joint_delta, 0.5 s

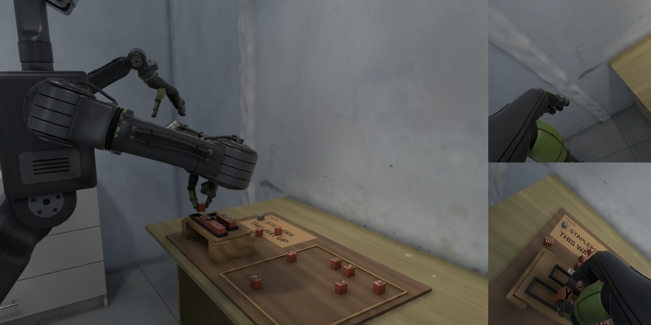R joints 68 18 -85 116 40 -99 92, 398 9 125, -11 0 -99, 99 0 -11, 9, tips 15 29 124, 16 61 125, 6 45 63, -10 43 56, -22 42 50. L joints 84 79 -56 106 77 -85 30, 462 419 355, -1 0 -100, -100 -9 1, 96, tips 15 12 123, 21 -106 124, 4 -106 125, -13 -107 122, -28 -104 102. Torso joints 406. Base. Camera -33 -952 462, 50 84 -20, 86 -52 -1

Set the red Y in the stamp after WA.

R492505494499490506503491t501510497i501490497m500500500r500500501l500500501 L500500500499500500500500 B500500500
